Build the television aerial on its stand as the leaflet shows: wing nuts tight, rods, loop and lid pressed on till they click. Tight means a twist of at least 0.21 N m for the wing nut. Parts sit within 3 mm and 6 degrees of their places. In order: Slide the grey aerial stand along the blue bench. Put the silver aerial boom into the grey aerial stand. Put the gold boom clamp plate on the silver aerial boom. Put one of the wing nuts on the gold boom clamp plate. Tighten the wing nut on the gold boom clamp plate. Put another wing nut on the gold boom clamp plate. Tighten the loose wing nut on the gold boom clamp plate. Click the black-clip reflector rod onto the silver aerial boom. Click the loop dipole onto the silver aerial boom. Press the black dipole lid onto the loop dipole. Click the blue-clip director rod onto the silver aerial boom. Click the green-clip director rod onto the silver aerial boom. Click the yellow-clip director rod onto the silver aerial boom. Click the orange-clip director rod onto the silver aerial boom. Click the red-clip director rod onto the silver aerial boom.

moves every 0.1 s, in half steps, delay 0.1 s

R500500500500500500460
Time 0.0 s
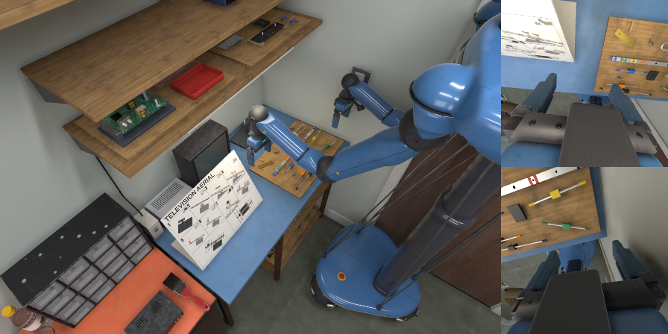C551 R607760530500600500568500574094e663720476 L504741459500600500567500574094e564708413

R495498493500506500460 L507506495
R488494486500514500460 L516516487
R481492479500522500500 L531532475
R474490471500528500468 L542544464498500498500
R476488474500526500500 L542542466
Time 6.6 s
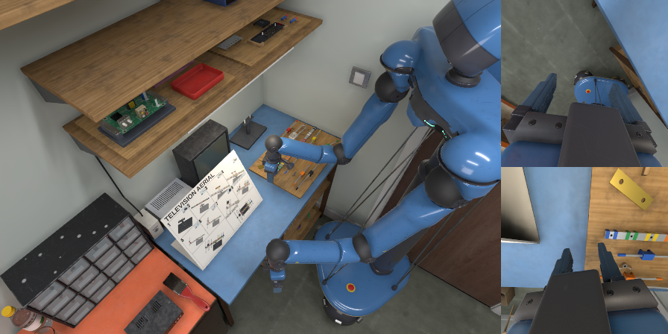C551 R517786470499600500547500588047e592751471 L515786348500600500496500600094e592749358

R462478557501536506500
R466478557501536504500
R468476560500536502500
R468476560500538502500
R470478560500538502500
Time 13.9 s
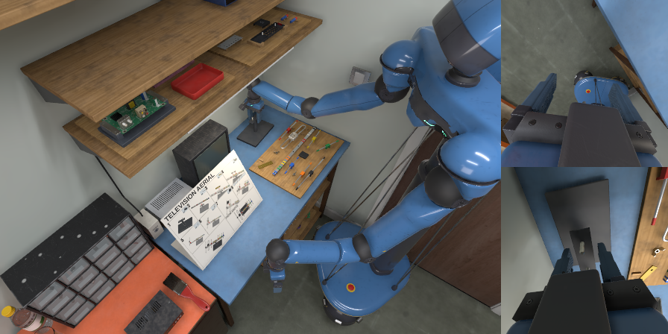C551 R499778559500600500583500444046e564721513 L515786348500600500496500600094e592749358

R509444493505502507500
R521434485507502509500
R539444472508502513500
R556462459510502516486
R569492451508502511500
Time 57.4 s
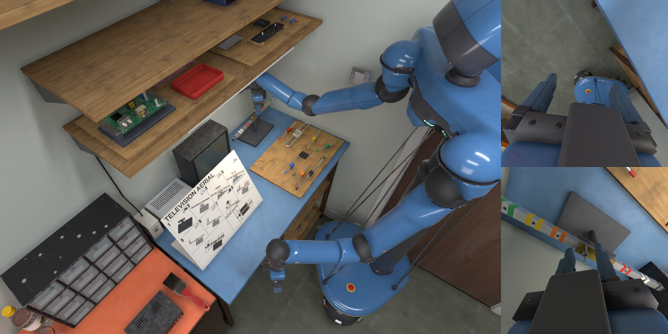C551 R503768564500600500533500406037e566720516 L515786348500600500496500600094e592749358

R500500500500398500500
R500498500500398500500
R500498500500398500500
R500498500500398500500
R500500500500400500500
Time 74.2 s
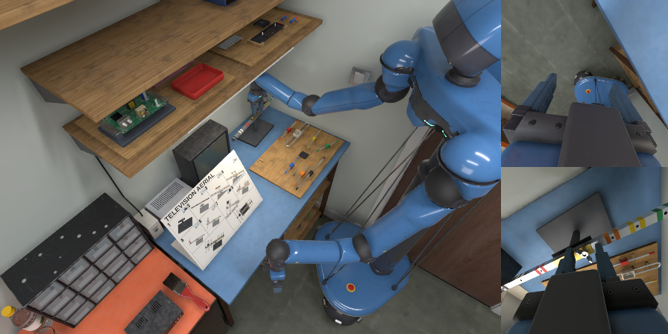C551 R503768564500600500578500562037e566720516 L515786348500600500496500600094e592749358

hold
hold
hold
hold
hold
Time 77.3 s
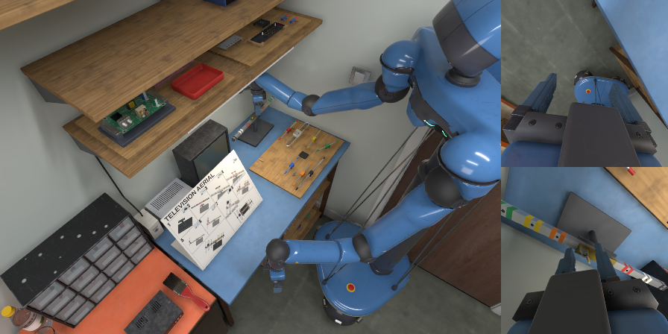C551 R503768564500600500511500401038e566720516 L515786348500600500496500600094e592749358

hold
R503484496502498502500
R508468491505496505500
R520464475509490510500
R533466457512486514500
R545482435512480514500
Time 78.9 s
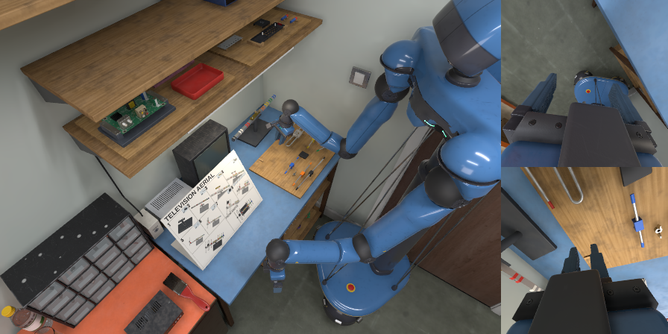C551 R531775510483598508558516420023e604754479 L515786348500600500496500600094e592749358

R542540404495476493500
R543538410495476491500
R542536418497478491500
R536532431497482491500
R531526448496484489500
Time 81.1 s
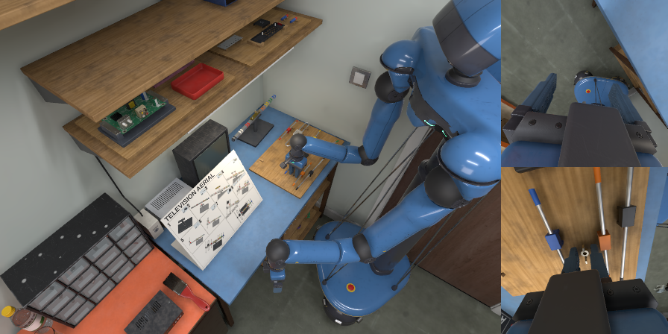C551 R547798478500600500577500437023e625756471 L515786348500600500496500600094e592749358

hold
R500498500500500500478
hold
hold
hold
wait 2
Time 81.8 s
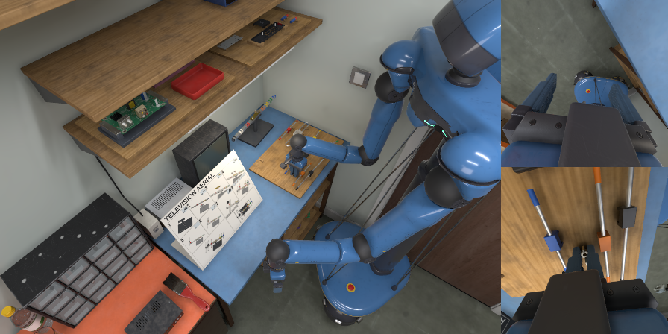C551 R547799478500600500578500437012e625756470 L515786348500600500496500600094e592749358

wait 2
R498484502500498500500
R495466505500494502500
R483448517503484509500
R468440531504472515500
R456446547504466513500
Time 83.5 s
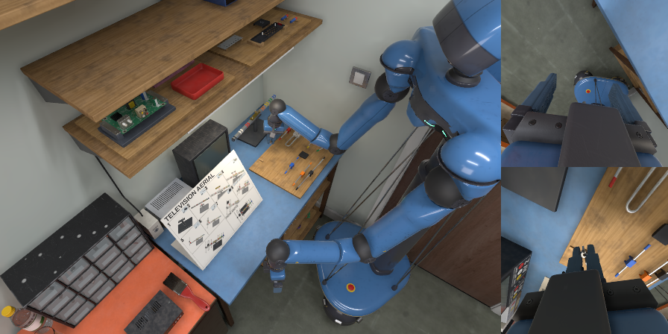C551 R517775516488599505599512506012e591750484 L515786348500600500496500600094e592749358

R454476571503464492500
R454476571501464492500
R456476570499466492500
R456476568499468492500
R459478562499468492500
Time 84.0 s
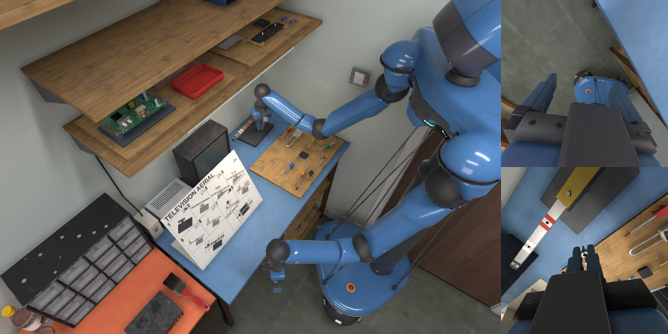C551 R504769536494600503592504539012e574737498 L515786348500600500496500600094e592749358

R467482553497474493500
R475486540497480495500
R483490530498484498500
R489494520500490498500
R492496513500494500500
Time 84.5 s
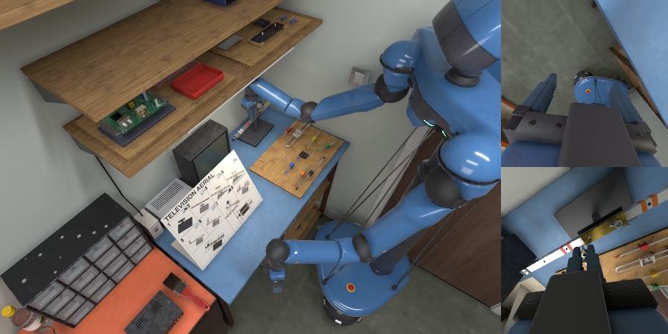C551 R496764549500600500580500560012e563723508 L515786348500600500496500600094e592749358

R493498507500490500500
R498500502500456500500
R500500500502420500500
R500498500502404500500
R500500500500400500500
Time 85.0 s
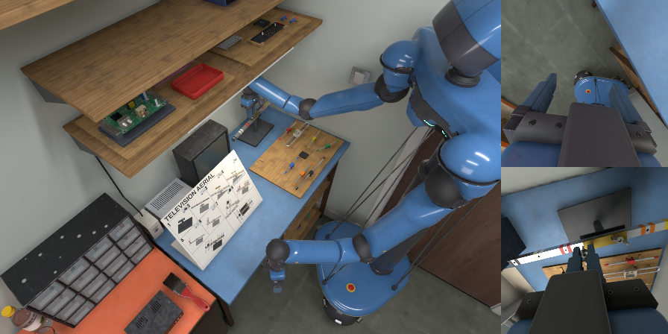C551 R495764551500600500555500583012e561720509 L515786348500600500496500600094e592749358

R502500500498398500500
R502500500500400500500
R500498500500400500500
R500498498500400500500
R500498498500400500500
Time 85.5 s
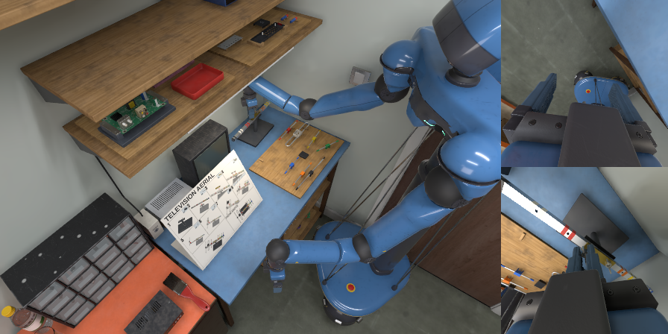C551 R495764551500600500463500593012e561720509 L515786348500600500496500600094e592749358

R500500500500404500500
R500500500500436500500
R500500500502472500500
R500498500502490500500
hold
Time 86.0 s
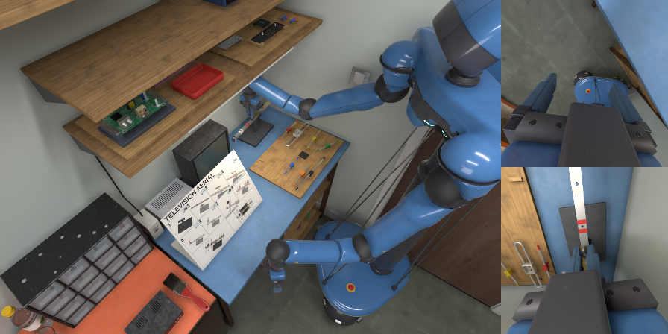C551 R495764551500600500413500549012e561720509 L515786348500600500496500600094e592749358

R502500500
R502500500
hold
hold
R507504509
R511506518
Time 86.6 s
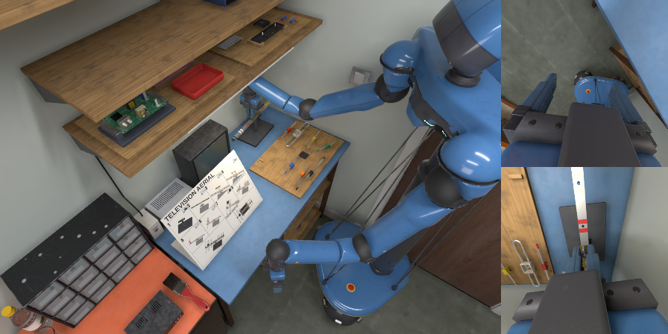C551 R495764552500600501412500548012e562720509 L515786348500600500496500600094e592749358

R510510516
R505510507
R502510502
R500510500
hold
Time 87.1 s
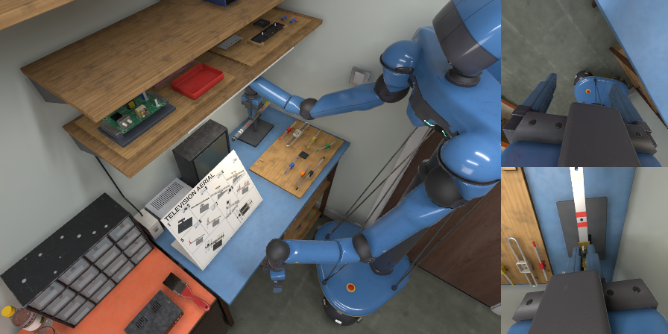C551 R496767554500600500412500548012e562721510 L515786348500600500496500600094e592749358

R502502500
hold
hold
R502500500498542500500
R502500500498584500500
R502500500500598500500
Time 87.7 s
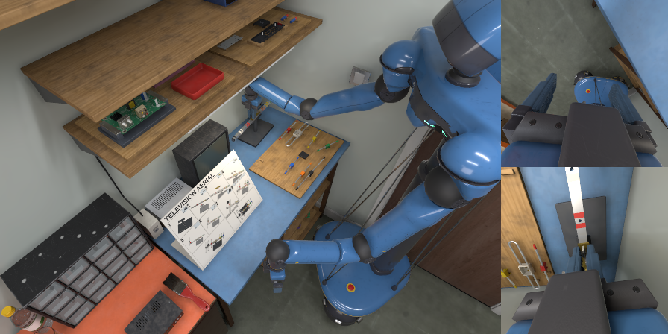C551 R496768554500600500419500559012e562721510 L515786347500600500496500600094e592749358

R502500500500600500500
R502500500500600500500
R502500500500600500500
R502500500500600500500
R502500498500602500500
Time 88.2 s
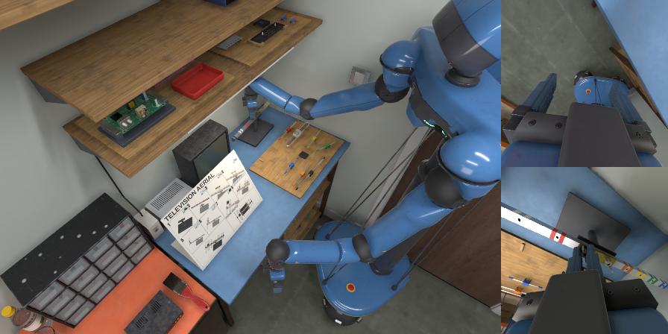C551 R496768554500600500500500600012e562721510 L515786348500600500496500600094e592749358

R502500498500602500500
R502500498500600500500
R502500498500600500500
R502500498500600500500
R502500498500600500500
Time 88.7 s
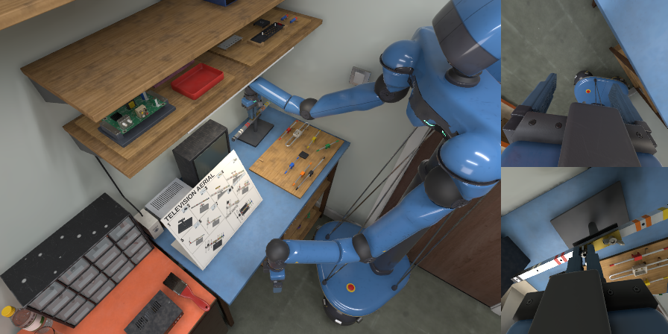C551 R496768554500600500588500548012e562721510 L515786348500600500496500600094e592749358

R502500498500600500500
R502500498500600500500
R502500498500600502500
R502500498500600502500
R502500498500600500500
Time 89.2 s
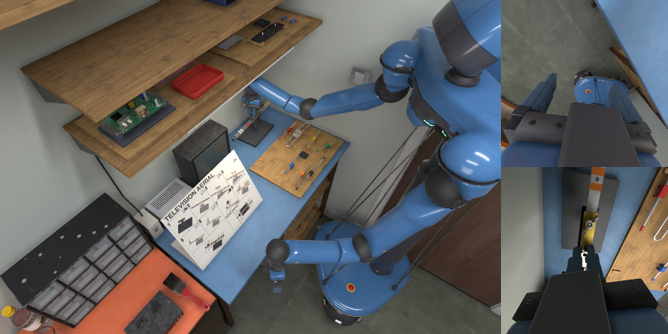C551 R496768554500600500594500465012e563721510 L515786348500600500496500600094e592749358

R502500498498602500500
R500500498498600500500
R500500498500600500500
R500500498500600500500
R502500500500600500500
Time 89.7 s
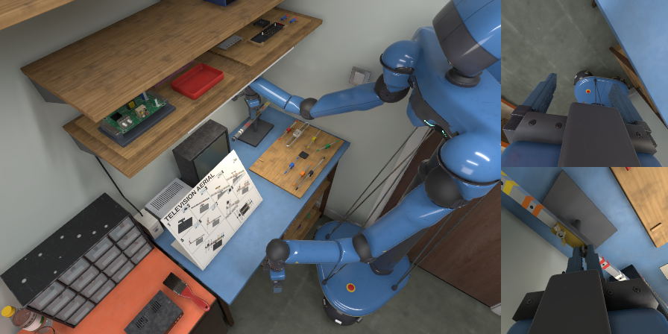C551 R496768554500600500516500401012e562721510 L515786348500600500496500600094e592749358

R502500500500594500525
R502500500500558500500
R500500500500520500500
hold
R500498500
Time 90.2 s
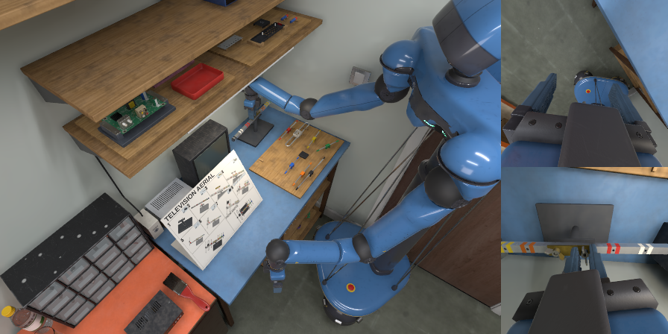C551 R496768554500600500462500408033e562721510 L515786348500600500496500600094e592749358

hold
hold
hold
R500500500500456500500
R500500500500412500500
R500498500500398500500
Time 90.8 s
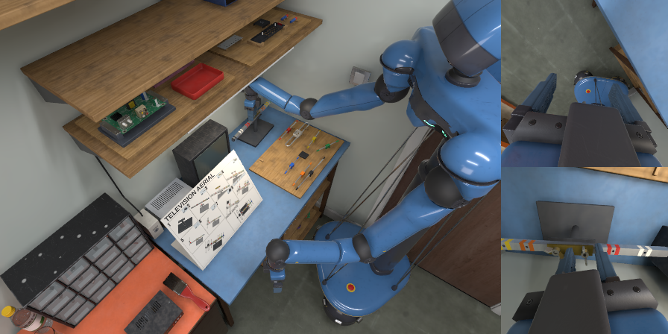C551 R496768554500600500475500403037e562721510 L515786348500600500496500600094e592749358

R500498500500396500500
R500498500500396500500
R502500500500396500500
R502500500500396500500
R500500500500396500500
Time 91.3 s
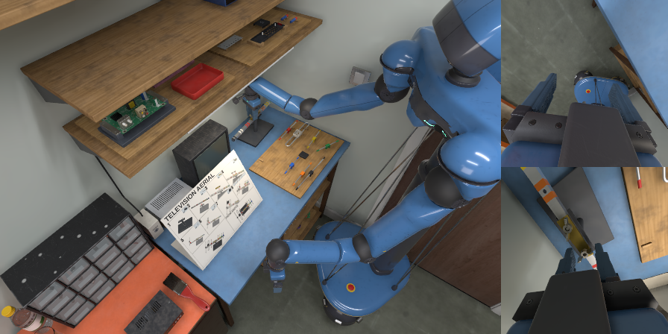C551 R496768554500600500574500433037e563721510 L515786348500600500496500600094e592749358

R500498500500398500500
R500498498500398500500
R500500498500396500500
R500500500500396500500
R502498500500396500500
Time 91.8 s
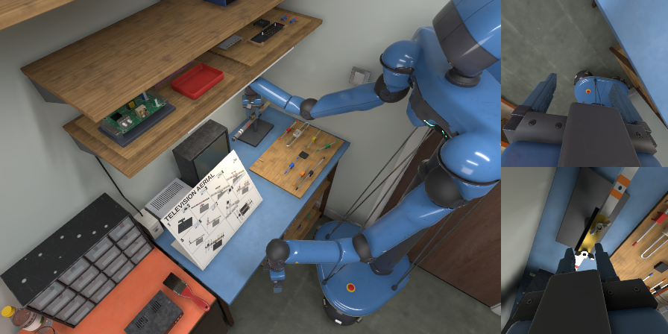C551 R496768554500600500597500525037e563721510 L515786348500600500496500600094e592749358

R502498500500396500500
R500500500500396498500
R500500500500398498500
R500498500500398500500
R500498500500396500500
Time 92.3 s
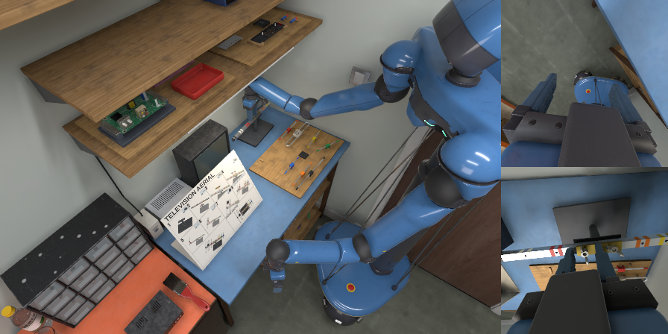C551 R496768554500600500533500595037e562721510 L515786348500600500496500600094e592749358

R502500500500396500500
R502500500500396500500
R500500500500396500500
R500498500500396500500
R500498500500396500500
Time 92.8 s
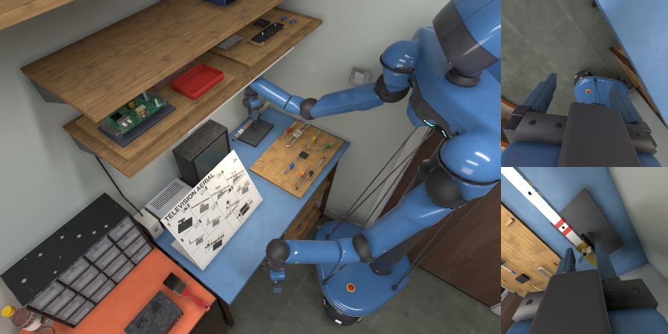C551 R497768554500600500446500584037e562721511 L515786348500600500496500600094e592749358

R500500500500398500500
R500500500500398500500
R500498500500396500500
R500498500500396500500
R500498498500404500500
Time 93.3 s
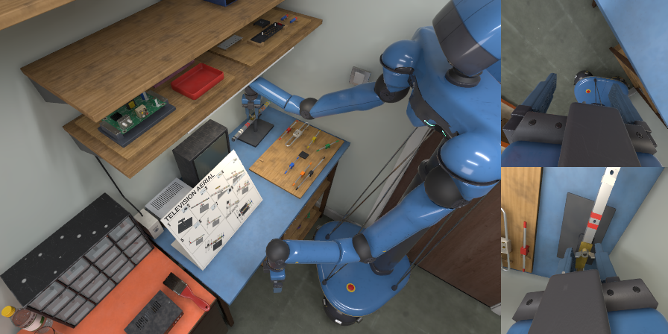C551 R496768554500600500400500502037e562720511 L515786348500600500496500600094e592749358

R500500498500440500500
R502500500
hold
R500498500500500502463
R500500500
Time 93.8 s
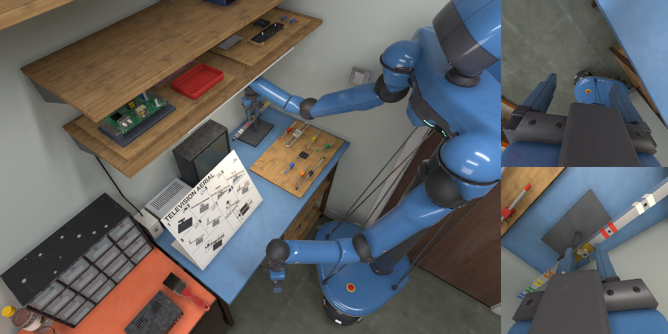C551 R496768554500600500410500456037e562721511 L515786348500600500496500600094e592749358

hold
hold
hold
hold
hold
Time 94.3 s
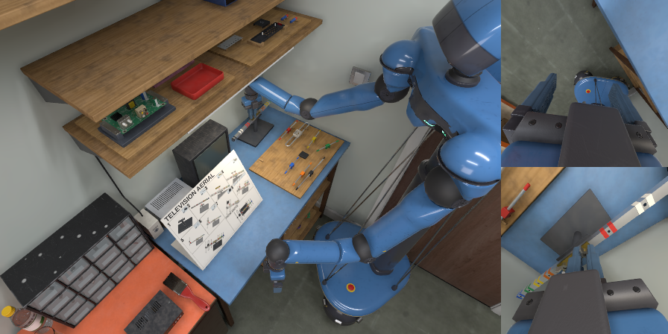C551 R496768554500600500410500456012e562721511 L515786348500600500496500600094e592749358

hold
R502498500500508500500
R502498500500544498500
R502498500500584498500
R502498500500600500500
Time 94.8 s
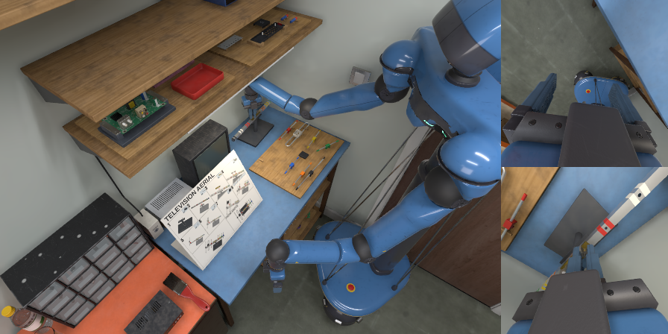C551 R496768554500600500402500478011e562721511 L515786348500600500496500600094e592749358

R502498500500604500500
R502498500500604500500
R502498498500604500500
R502498498500604500500
R502498500500604500500
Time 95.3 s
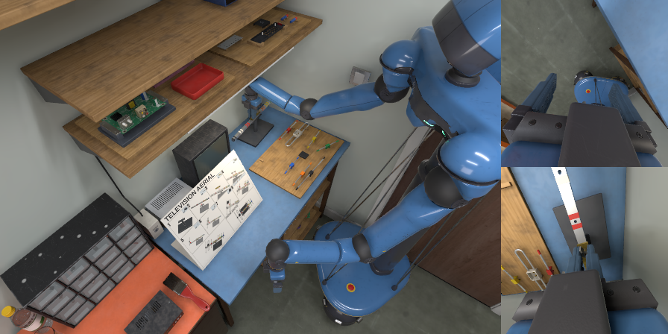C551 R496768554500600500435500576011e563721510 L515786348500600500496500600094e592749358

R502498500500604500500
R502498500500604500500
R502498500500604500500
R502498500500602500500
R502498500500602500500
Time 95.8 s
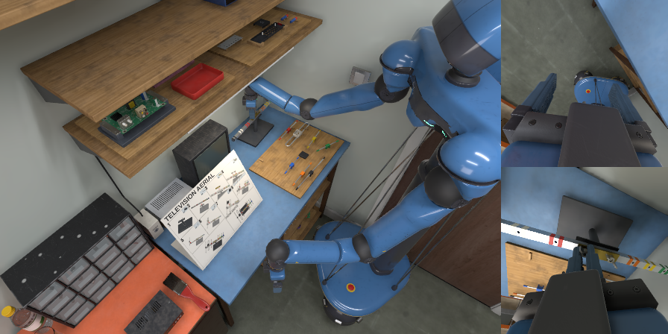C551 R496768554500600500519500598011e563721510 L515786348500600500496500600094e592749358

R502498498500604500500
R502498498500604500500
R502498500500604500500
R502498500500604500500
R502498500500604500500
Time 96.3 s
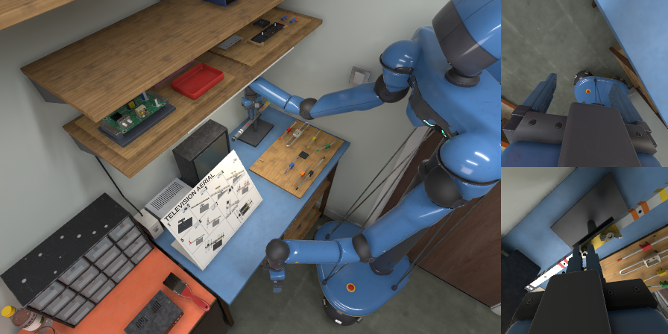C551 R496768554500600500596500529011e562721510 L515786348500600500496500600094e592749358

R502498500500604500500
R502498500500604500500
R502498500500604500500
R502498500500604500500
R502498500500604500500
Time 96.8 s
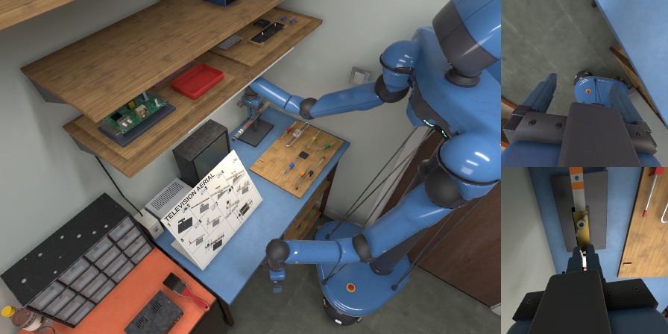C551 R496768554500600500582500443011e562721511 L515786348500600500496500600094e592749358

R502498500500602500500
R502498500500604500500
R502498500502604500500
R502498500502604500500
R502498498500596500526
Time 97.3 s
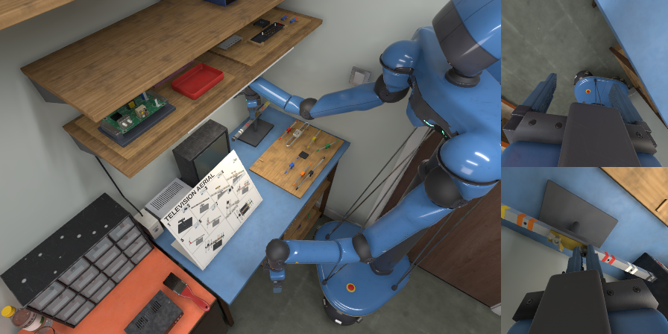C551 R496768554500600500497500400011e562721511 L515786348500600500496500600094e592749358

R502498500500560500500
hold
hold
hold
R500500498500500500500
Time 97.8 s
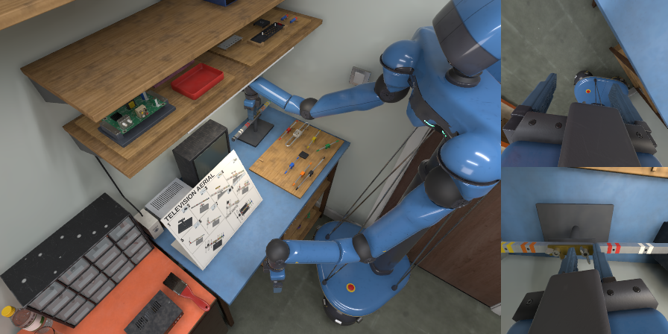C551 R497768554500600500462500408037e563721511 L515786348500600500496500600094e592749358

hold
hold
hold
hold
R500500500500456500500
R500500500500414500500
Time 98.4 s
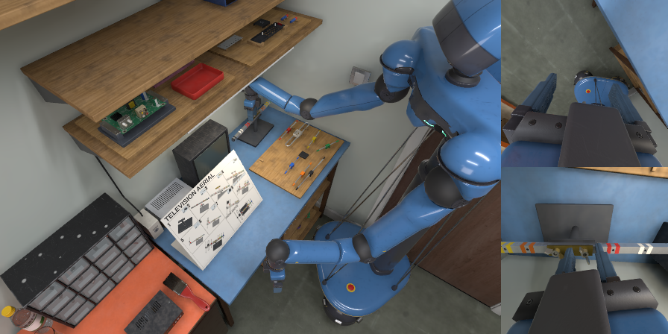C551 R496768554500600500462500408037e562721510 L515786348500600500496500600094e592749358

R500498500500400500500
R500498500500398500500
R502500500500398500500
R502500500500398500500
R502500500500398500500
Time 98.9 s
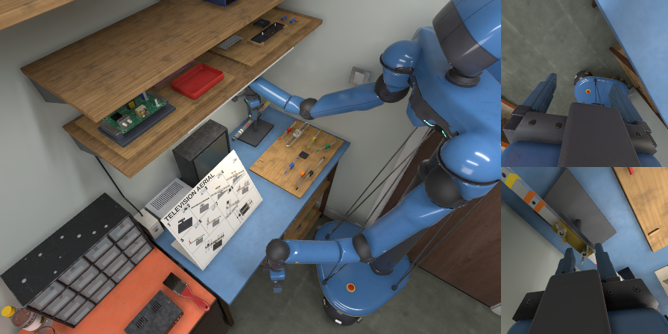C551 R497768554500600500558500418037e563721510 L515786348500600500496500600094e592749358

R500498500500398500500
R500498500500398500500
R500500500500398500500
R500500500500398500500
R500500500500400500500
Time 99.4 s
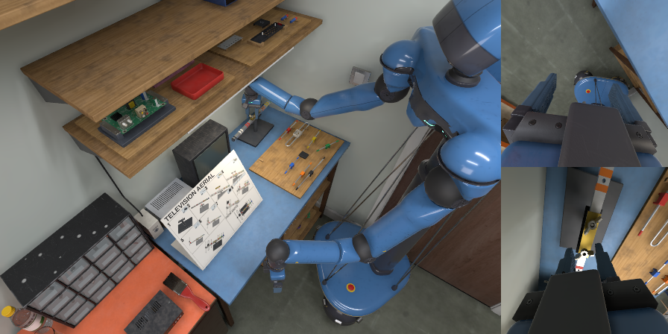C551 R496768554500600500600500493037e563721510 L515786348500600500496500600094e592749358

R500498500500398500500
R502498500500398500500
R502498500500398500500
R500500500500398498500
R500500500500398498500
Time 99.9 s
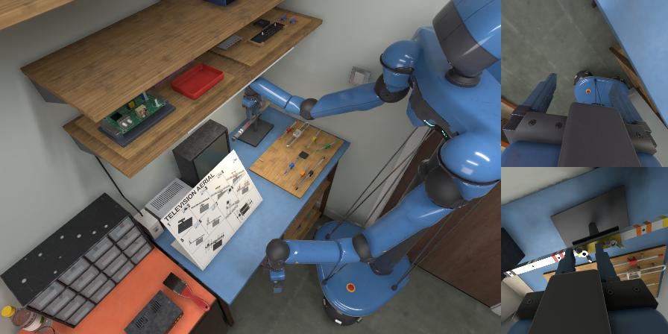C551 R497768554500600500554500584037e562721510 L515786348500600500496500600094e592749358

R500500500500398500500
R502500500500398500500
R502498500500400500500
R500498500500400500500
R500500500500398500500
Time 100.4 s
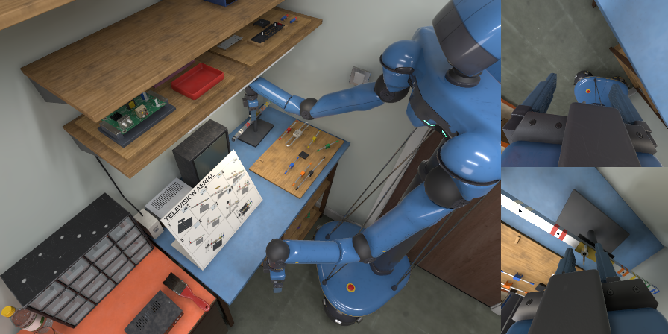C551 R497768554500600500461500592037e562721511 L515786348500600500496500600094e592749358

R500500500500398500500
R500500500500398500500
R500500500500398500500
R500498500500398500500
R500498500500398500500
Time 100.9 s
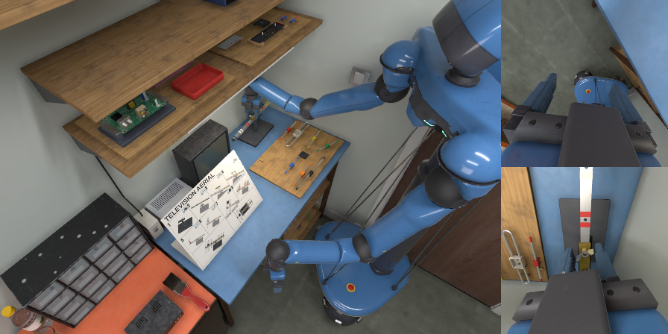C551 R497768554500600500404500529037e562721511 L515786348500600500496500600094e592749358

R502498500500398500500
R502500500500398500500
R500500500500406500500
R500500498500442500500
R500498500500480500500
